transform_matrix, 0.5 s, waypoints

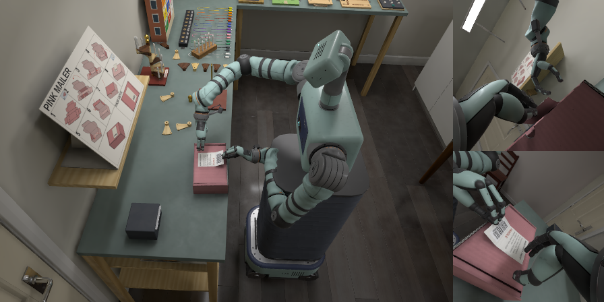R 472 -73 961, 0 1 -100, 11 99 1, 40, tips 13 13 104, 18 65 105, 3 66 105. L 375 -27 939, 88 10 -46, -46 -9 -89, 0, tips 13 -35 104, 18 -43 105, 3 -44 105. Base. Camera 364 836 2042, 0 -63 -78, -100 -3 2
right matrix: -0.994 0.111 -0.001 0.472 0.111 0.994 0.014 -0.073 0.003 0.013 -1.000 0.961; gripper: 0.040; thumb: 0.013 0.013 0.104; index: 0.018 0.065 0.105; middle: 0.003 0.066 0.105
left matrix: 0.129 -0.457 0.880 0.375 -0.991 -0.088 0.100 -0.027 0.032 -0.885 -0.464 0.939; gripper: 0.000; thumb: 0.013 -0.035 0.104; index: 0.018 -0.043 0.105; middle: 0.003 -0.044 0.105
base: 0.000 0.000 0.000

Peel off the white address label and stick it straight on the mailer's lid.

right matrix: -0.994 0.113 0.005 0.474 0.113 0.993 0.014 -0.020 -0.003 0.015 -1.000 0.927; thumb: 0.013 0.013 0.105; index: 0.018 0.066 0.105
left matrix: 0.128 -0.458 0.880 0.373 -0.991 -0.087 0.099 -0.026 0.031 -0.885 -0.465 0.936; thumb: 0.015 -0.046 0.100; index: 0.017 -0.036 0.103; middle: 0.004 -0.043 0.104
